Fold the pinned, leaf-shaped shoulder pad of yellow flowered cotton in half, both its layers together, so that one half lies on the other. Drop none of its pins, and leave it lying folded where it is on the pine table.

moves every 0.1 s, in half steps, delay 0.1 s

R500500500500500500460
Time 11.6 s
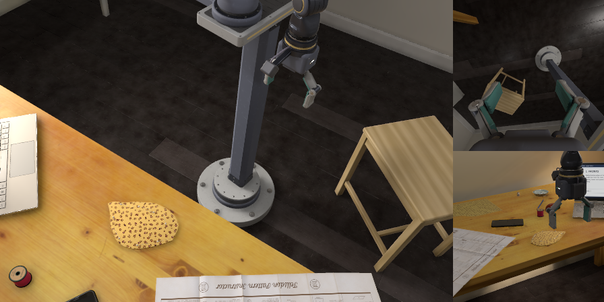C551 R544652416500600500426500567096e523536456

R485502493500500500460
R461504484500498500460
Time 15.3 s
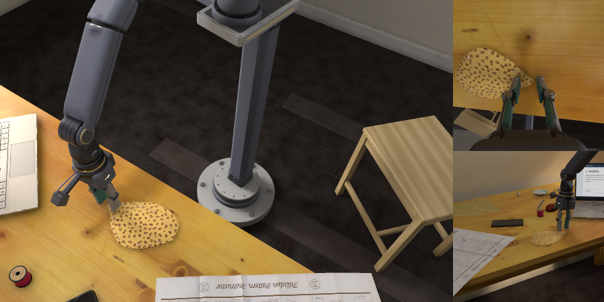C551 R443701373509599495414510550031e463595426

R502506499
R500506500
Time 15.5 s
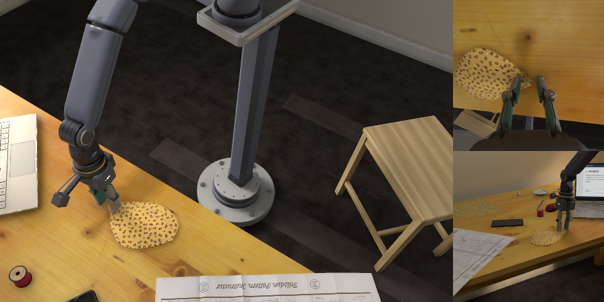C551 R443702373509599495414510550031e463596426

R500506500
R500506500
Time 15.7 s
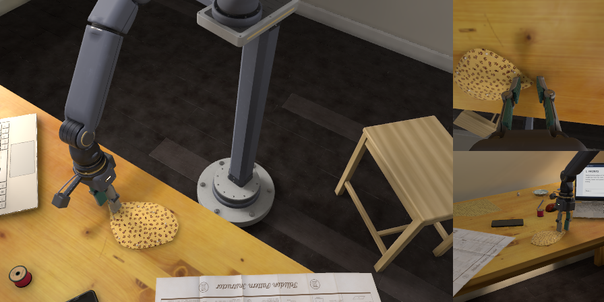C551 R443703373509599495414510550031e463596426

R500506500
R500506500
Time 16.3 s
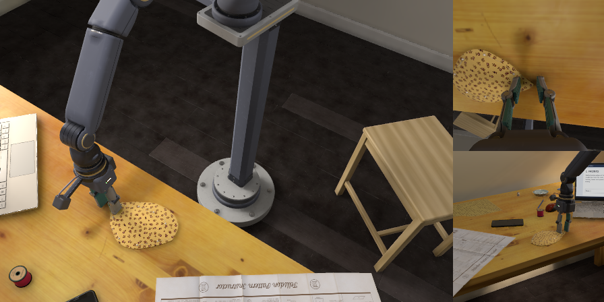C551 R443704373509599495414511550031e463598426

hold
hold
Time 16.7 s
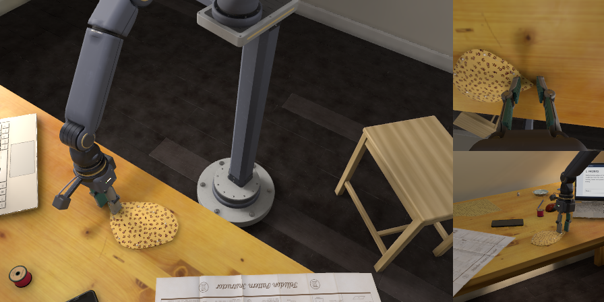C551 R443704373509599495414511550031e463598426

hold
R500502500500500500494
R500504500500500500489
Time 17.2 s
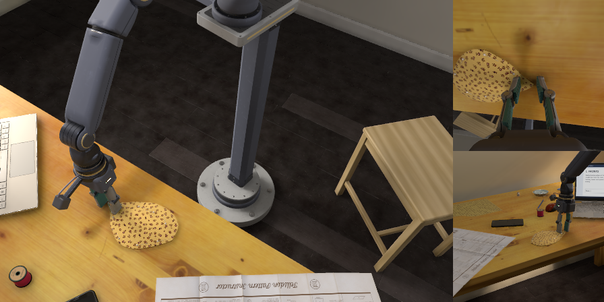C551 R443704373509599494414511549031e463598426

R506504498
R507504495500500500470
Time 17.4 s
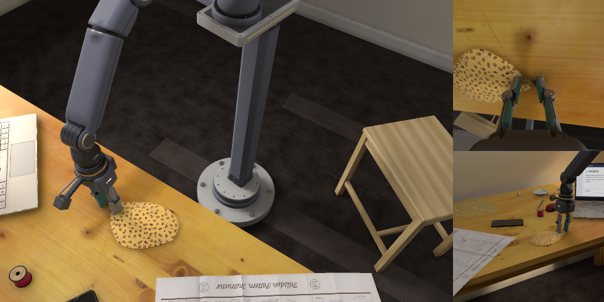C551 R443704373509599494414511549029e463598426

R505504497
R506506498
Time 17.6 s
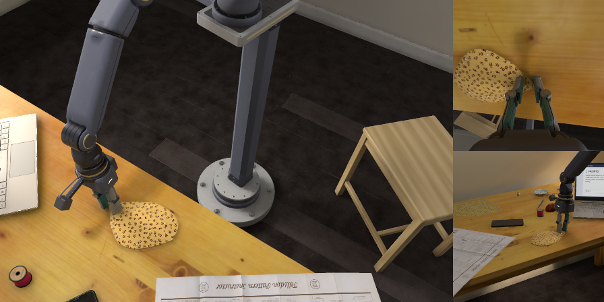C551 R444704372509599494414511549014e463598425

R509506499
R510506497
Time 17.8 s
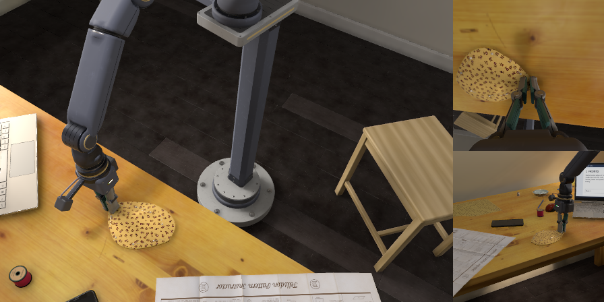C551 R444704372509599494414511549002e464598425

hold
hold
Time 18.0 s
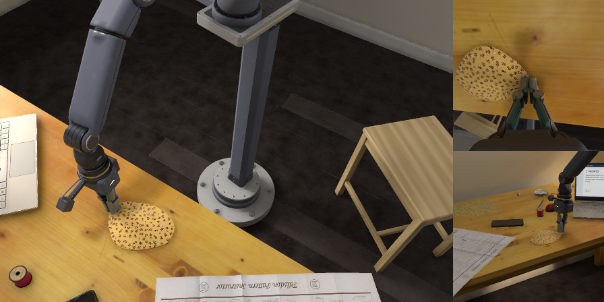C551 R445704371509599494414511550002e464597425

hold
hold
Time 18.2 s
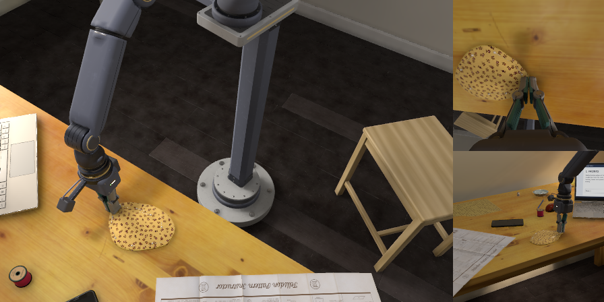C551 R445704371509599494414511550002e464597425

R506488498504500502500
R508470494506498505500
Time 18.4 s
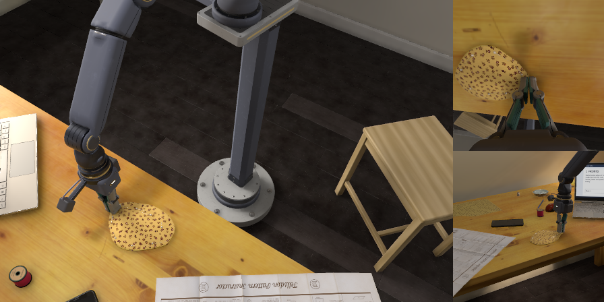C551 R445704371509599494414511550002e464597425

R512452489505496511500
R516442488508494514500
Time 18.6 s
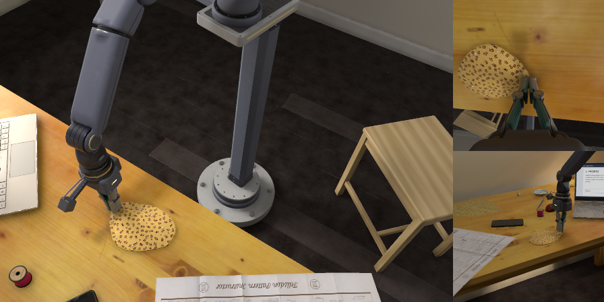C551 R446701371507600497413508549002e466595424

R525440487511494519500
R531446485512494521500
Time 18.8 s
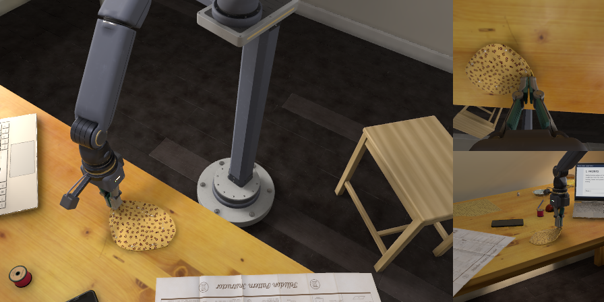C551 R448694369502600499412502547002e470589422

R538452480511494519500
R545460477509494516500
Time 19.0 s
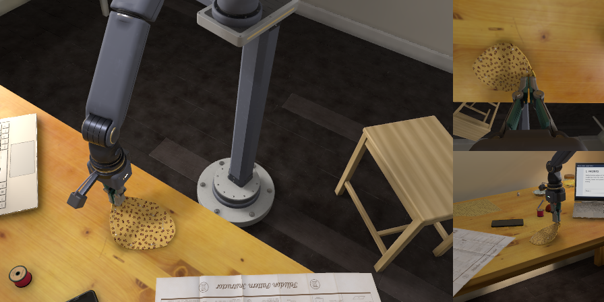C551 R452688368494600504411493545002e477584419

R554474476503494510500
R560490477501494504500
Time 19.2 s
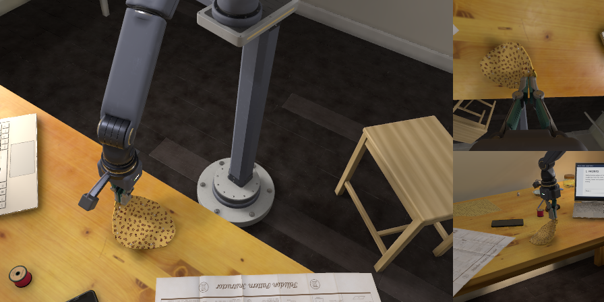C551 R456684365488599507411486543002e484581417

R561498476498494501500
R561506476498494497500
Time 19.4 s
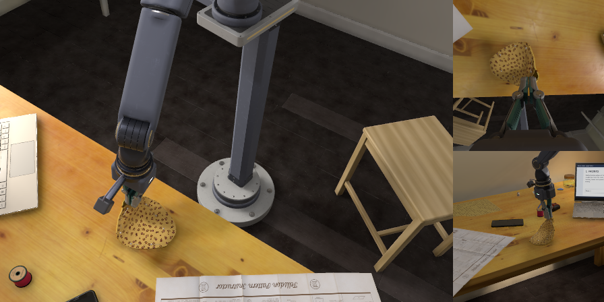C551 R463682363485599507410484541002e489580415

R558520478492494489500
R553534482487494482500
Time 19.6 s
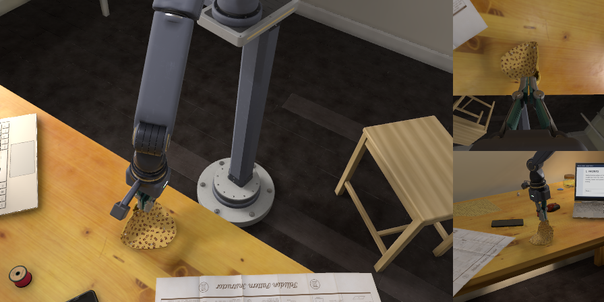C551 R470683360486599506409485539002e492580414

R541540485485496476500
R529542489483500470500
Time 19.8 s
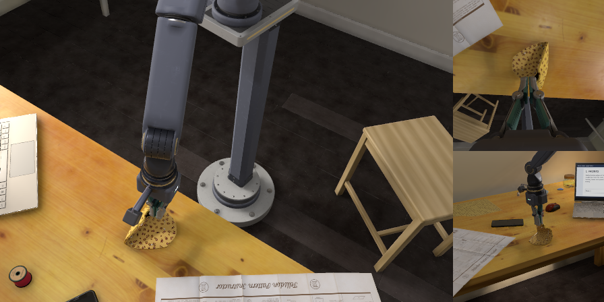C551 R477687357494600499407495537002e489583414

R517540493482502468500
R509538496481500470500
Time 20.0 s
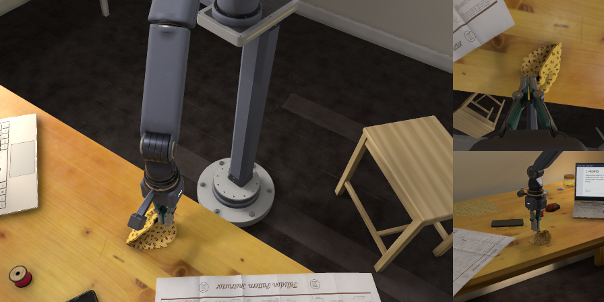C551 R479691356503600495407504537002e486584414

R504536499481500470500
R503534500482502471500
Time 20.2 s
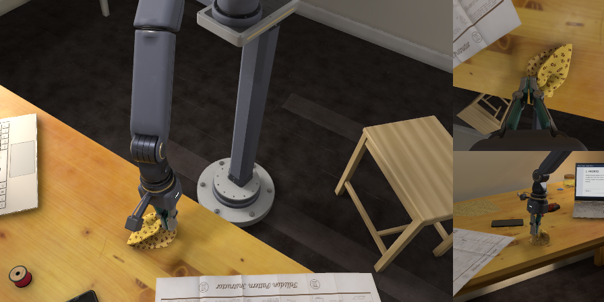C551 R480695356514598488409518537002e479588417

R500526500486502478500
R499516498492502486500
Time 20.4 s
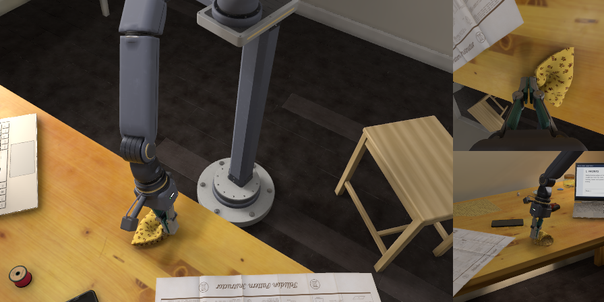C551 R481699356525595481412530536002e472593420

R500506500495500493500
hold
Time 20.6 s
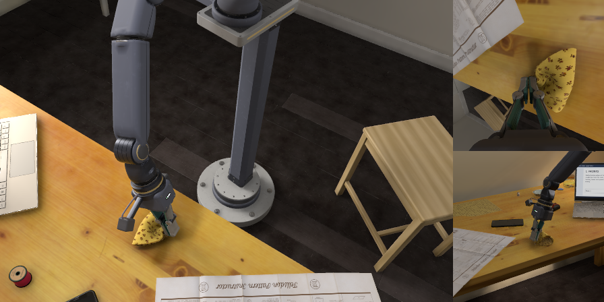C551 R481701356530593478414536535002e468596422

R500502500500500500500
hold
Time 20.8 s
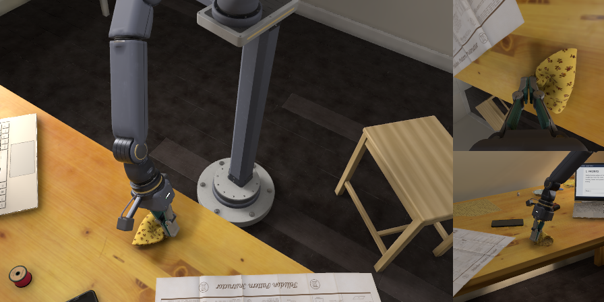C551 R481701356531592477414537534002e467596423

hold
hold
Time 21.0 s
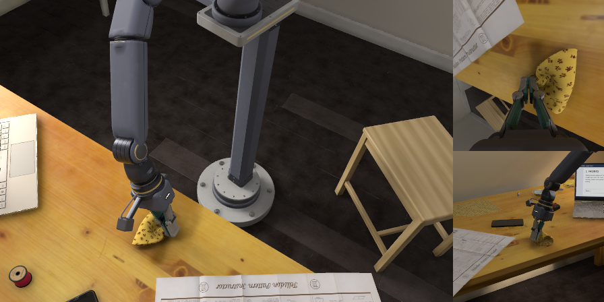C551 R481701356531592477414537535002e467597422

hold
hold
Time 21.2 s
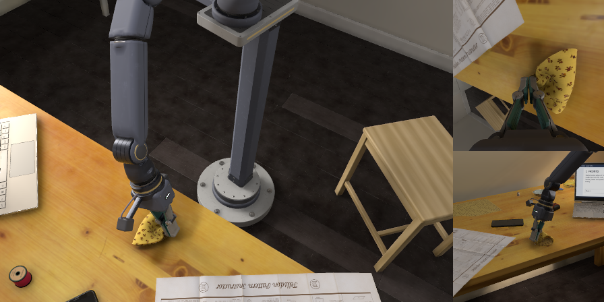C551 R481701356531592477414537535002e467597422

hold
hold
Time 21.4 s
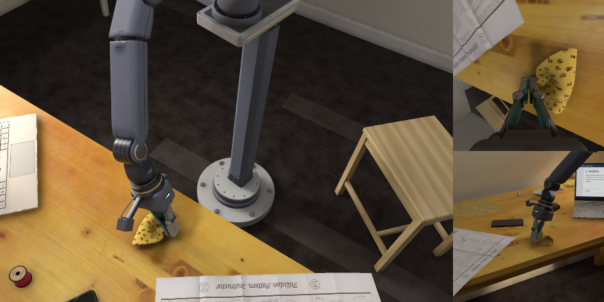C551 R481701356531592477414537535002e467597422

hold
hold
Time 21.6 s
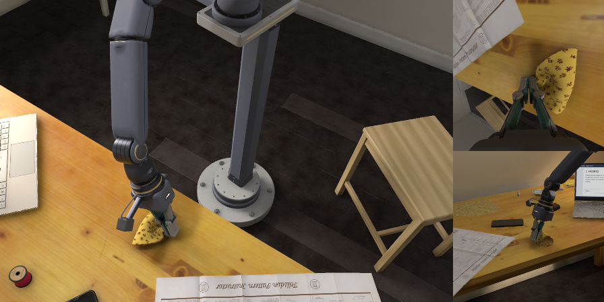C551 R481701356531592477414537535002e467597422

hold
hold
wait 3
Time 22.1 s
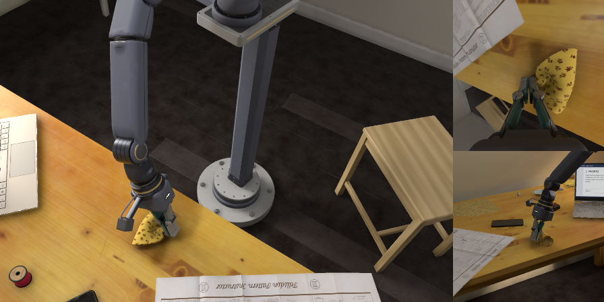C551 R481701356531592477414537535002e467597422

hold
hold
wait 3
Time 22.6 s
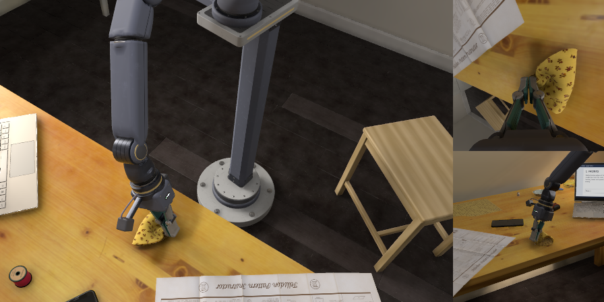C551 R481701356531592477414537535002e467597422

hold
hold
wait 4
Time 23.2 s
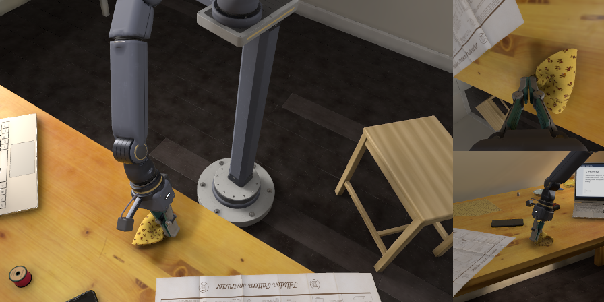C551 R481701356531592477414537535002e467597422

hold
hold
hold
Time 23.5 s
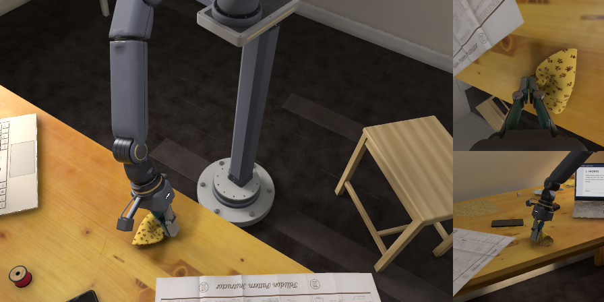C551 R481701356531592477414537535002e467597422

hold
hold
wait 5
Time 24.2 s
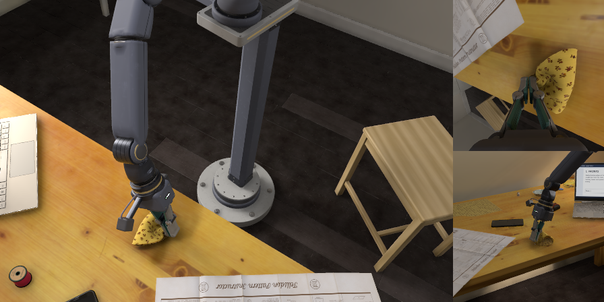C551 R481701356531592477414537535002e467597422

hold
hold
hold
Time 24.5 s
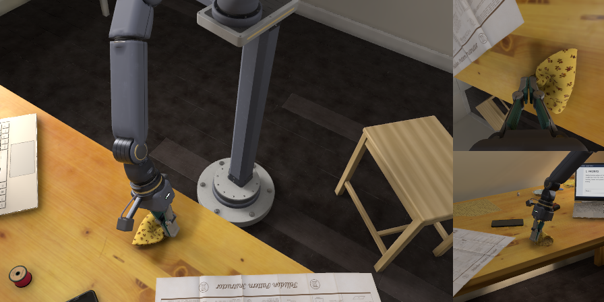C551 R481701356531592477414537535002e467597422

hold
R500498503487504489514
R500494503475508479500
